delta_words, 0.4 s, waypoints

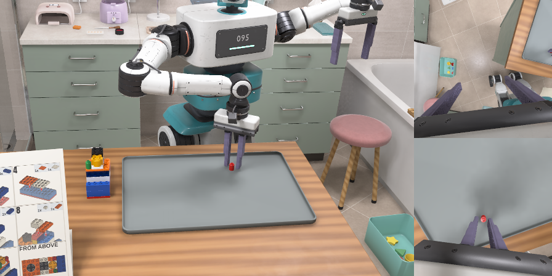R 119 813 1345, 0 100 0, -93 0 38, 27. L 501 541 1601, 0 100 0, -87 0 -49, 128. Base. Camera 838, 2 48 88, 100 -5 0

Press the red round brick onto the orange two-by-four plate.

R down 1 tipaway 0 close 27 L right 0
